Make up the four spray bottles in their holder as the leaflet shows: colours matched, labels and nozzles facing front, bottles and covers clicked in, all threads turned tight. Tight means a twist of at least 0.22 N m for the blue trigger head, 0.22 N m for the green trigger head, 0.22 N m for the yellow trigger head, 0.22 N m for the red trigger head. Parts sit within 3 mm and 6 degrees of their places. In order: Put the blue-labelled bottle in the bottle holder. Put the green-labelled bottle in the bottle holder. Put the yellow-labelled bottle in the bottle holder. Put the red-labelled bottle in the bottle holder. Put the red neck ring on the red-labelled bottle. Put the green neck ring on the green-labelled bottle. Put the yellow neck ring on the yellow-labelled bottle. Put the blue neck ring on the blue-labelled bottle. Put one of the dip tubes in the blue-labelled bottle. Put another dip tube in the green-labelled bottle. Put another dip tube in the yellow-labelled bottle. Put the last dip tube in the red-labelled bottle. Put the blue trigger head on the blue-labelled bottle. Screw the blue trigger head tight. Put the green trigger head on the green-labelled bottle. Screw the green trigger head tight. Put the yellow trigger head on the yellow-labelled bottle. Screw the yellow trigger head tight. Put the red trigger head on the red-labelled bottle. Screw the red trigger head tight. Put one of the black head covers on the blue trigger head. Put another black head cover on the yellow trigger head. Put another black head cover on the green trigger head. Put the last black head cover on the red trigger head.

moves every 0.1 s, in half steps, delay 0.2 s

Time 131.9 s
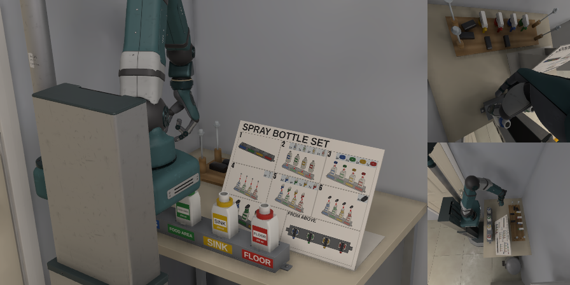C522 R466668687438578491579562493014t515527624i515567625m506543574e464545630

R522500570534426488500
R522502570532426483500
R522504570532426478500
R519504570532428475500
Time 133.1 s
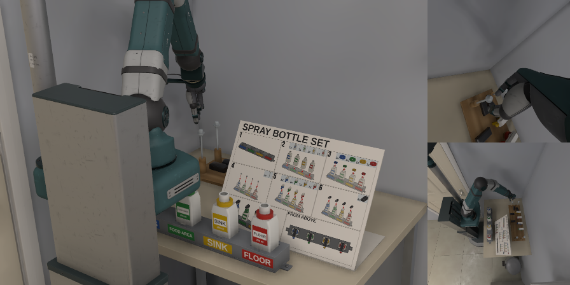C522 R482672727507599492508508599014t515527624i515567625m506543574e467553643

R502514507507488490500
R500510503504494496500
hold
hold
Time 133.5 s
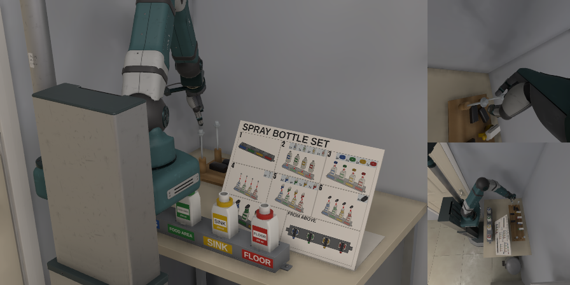C522 R484675731521598501493501600014t515527624i515567625m506543574e468555646

R499500499500500500500
R500500500
hold
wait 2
R499510499
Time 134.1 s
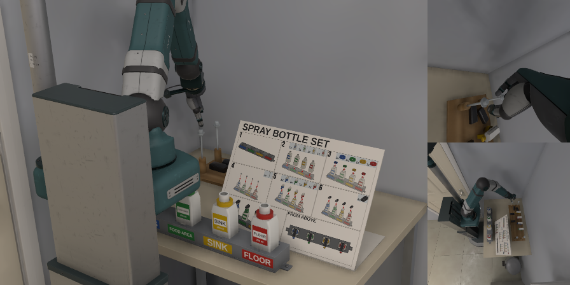C522 R484675731521598502492500600014t515527624i515567625m506543574e468555646

R499522499
R499526501
R499524501
R499520501
R499516499
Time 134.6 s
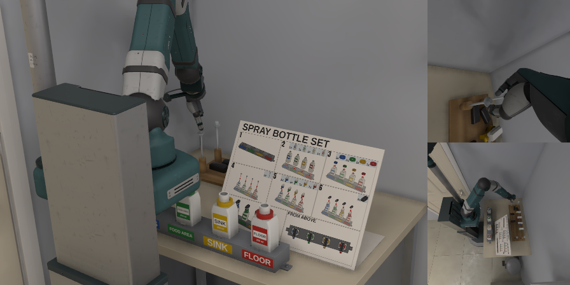C522 R484679731521598502492500600014t515527624i515567625m506543574e468557648

R500510500
R500506500
hold
hold
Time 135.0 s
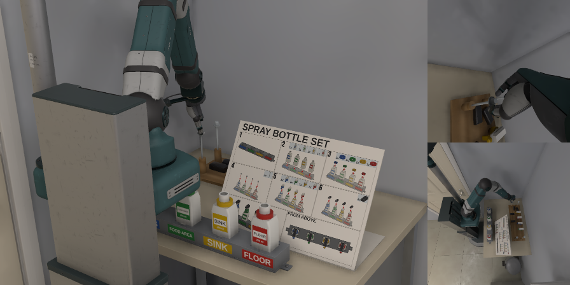C522 R483682731521598502492500600014t515527624i515567625m506543574e468559650

Rt500504500i500496500
hold
Rt500504500
Rt500504500i500496500
Ri500496500
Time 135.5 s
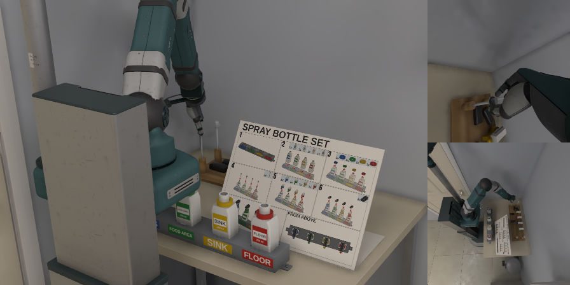C522 R483683731521598502492500600010t515529624i516565625m506543574e468559651

Rt500503500i500496500
Rt500504500i500496500
Ri500496500
Rt500504500i501495500
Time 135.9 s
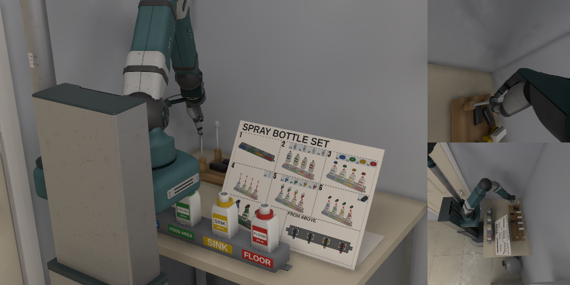C522 R483683731521598502492500600003t515534624i516560625m506543574e468559651

Rt500502499i500497499m500500499
Rt500506498i501494498m500500497
Rt501507497i501493497
Rt500509498i501492498m500500497
Rt501508498m500500497
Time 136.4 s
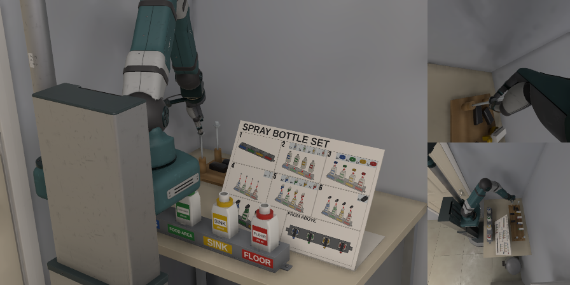C522 R483683731521598502492500600002t515534625i516558626m506544574e468559651

Ri501493498m500500497
Rt501506498i501495498m500500497
Rt500504499i500497499m500500497
R500498500
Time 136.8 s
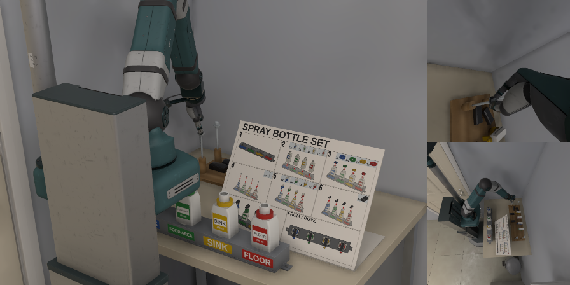C522 R483683731521598502492500600001t515535624i516558626m506544569e468559651

R500480500
R500460500i501496499
R501444499
R500440497
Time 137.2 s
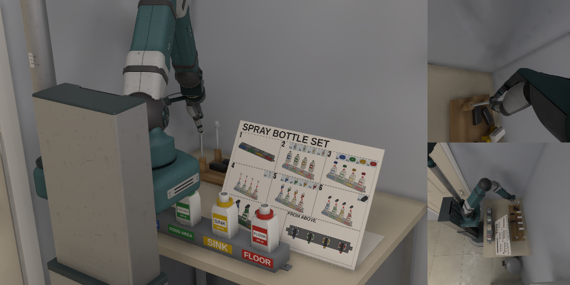C522 R483680731521598502492500600001t515535624i516558626m506544567e468559650

R500442494496508507500
R498450490491522516500t501504499m500500501
R493456472484540532500
R487462452479558540500
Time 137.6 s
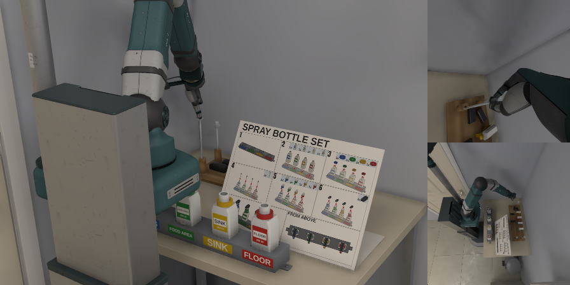C522 R483668730518598500496501600001t515535624i516558626m506544567e467552643

R482468437473568543500
R482472431472572542500
R481476430471574536500t501506498i500494498m500500499
R481478430470576532500t501507498
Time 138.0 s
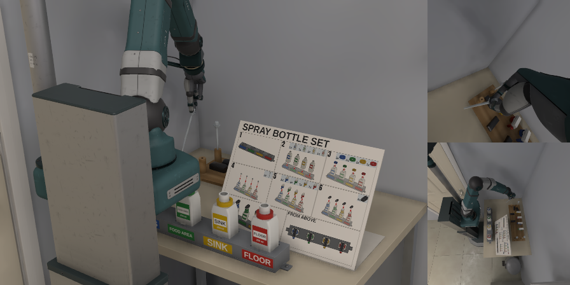C522 R479661719485598484534520592001t515535624i516558626m506544568e466547635

R481480430468576528500i501493498m500500498
R481480433468576522500t501508498i501492498m500500497
R481482433467578518500
R479482431465578514500m500501497
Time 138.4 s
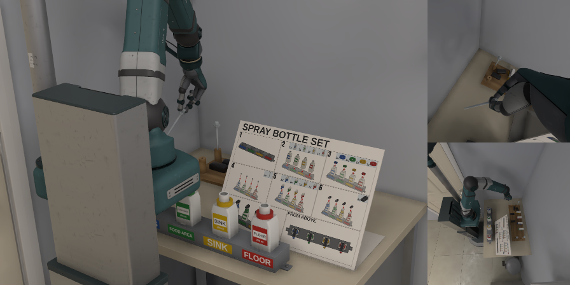C522 R473655705454587482568548555001t515535624i516558626m506544566e465543627

R478482433465576508500i501493497
R477482431465574503500
R475482430463572498500
R474480432463570493500
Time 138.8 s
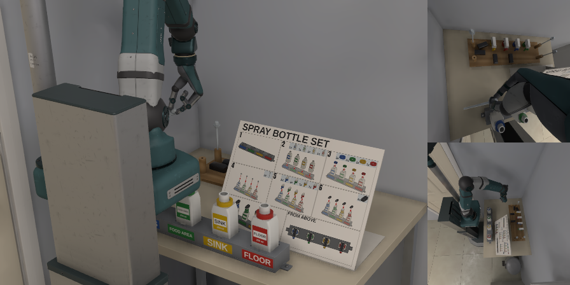C522 R468651691439579494579561499001t515535624i516558626m506545563e463541620

R472480433464566488500
R472480433466560484500
R474480437465552481500
R475482439468546478500
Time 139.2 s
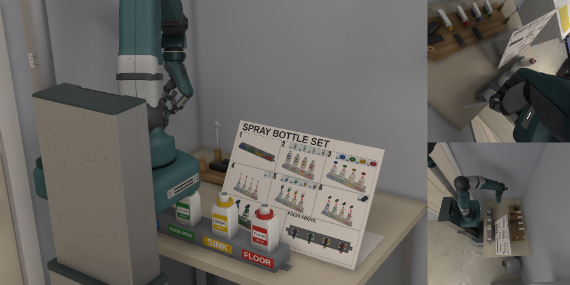C522 R462647677443582504569550447001t515535624i516558625m506545563e460539615

R477484446472538477500
R479486450477532478500
R480490454479526478500
R482492458481522479500
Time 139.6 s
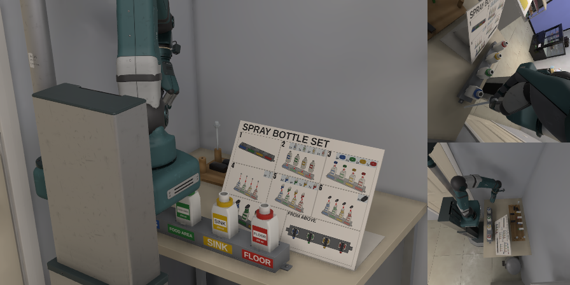C522 R457643665458591502553526419001t515535624i516558625m506545563e458538611

R486494465482518481500
R489498473487516482500
R494500480490512485500t501507498i501494498
R495502485491510489500t501504499i501496499m500500501
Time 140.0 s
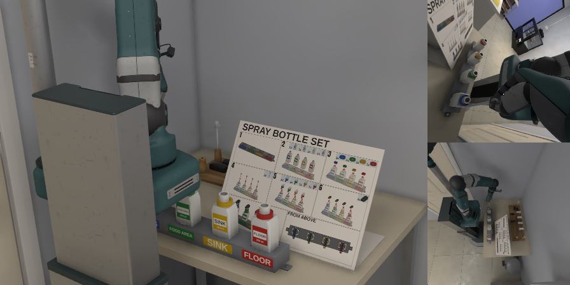C522 R454642657471596497543510410001t515535624i516558625m506545563e456538609

R497504492494506492500m500499503
R498504496i500496499
R500502497499500499500m500499503
R501502499
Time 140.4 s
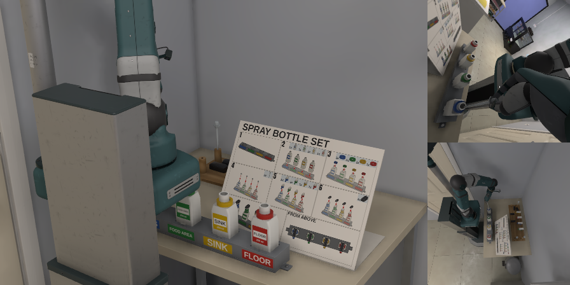C522 R452642654480598493536500407001t516535624i516559625m506544565e456538611

hold
R501500501500500500500
hold
hold
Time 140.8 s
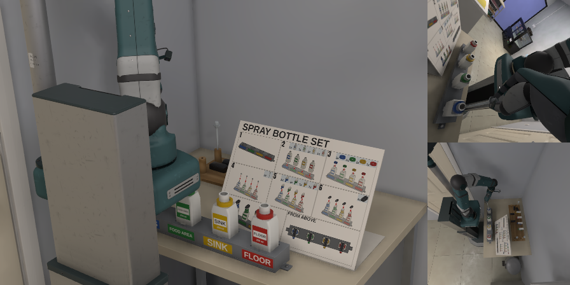C522 R452643653480598492536500407001t516535624i516559626m506544567e456538612

hold
R500510500499502499500
R503520500498504496500
R503528500
R503532500
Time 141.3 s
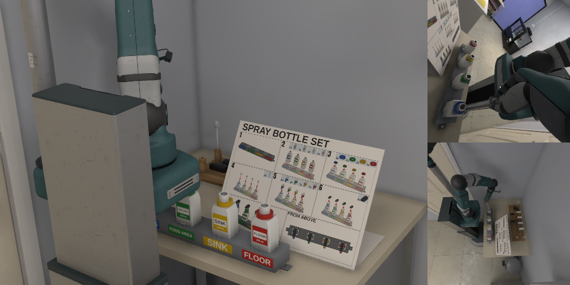C522 R453644653480598492535499406001t516535624i516559626m506544567e456538612

R501546499500500500500
R500560500
R500570500
R500574500
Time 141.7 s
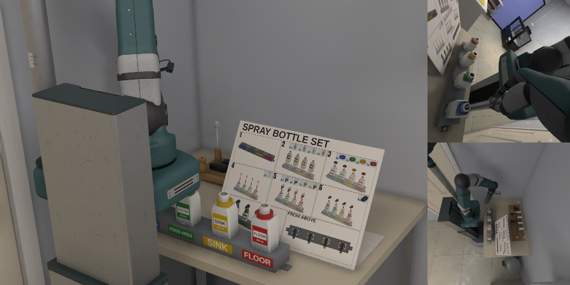C522 R453651653481598492534499406001t516535624i516559626m506544567e455540618

R500576500t500505498i501494498
R500574500t500506498i501493498m500500499
R500564500t500507498m500501498
R499550499t501508498i501492498
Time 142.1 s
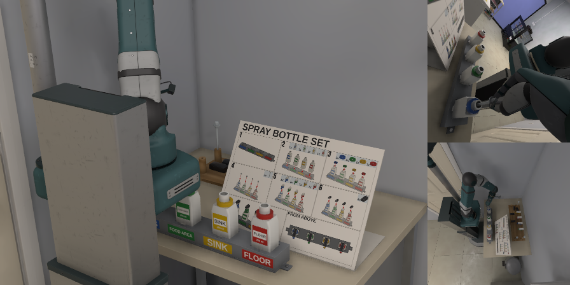C522 R453669653481598491534498406001t516535624i516558625m506544567e454545630

R500534497m500501498
R501524499t501506498i501493498m500500498
R500514500t501504499i501496498m500500499
R500508500t501503499m500499502
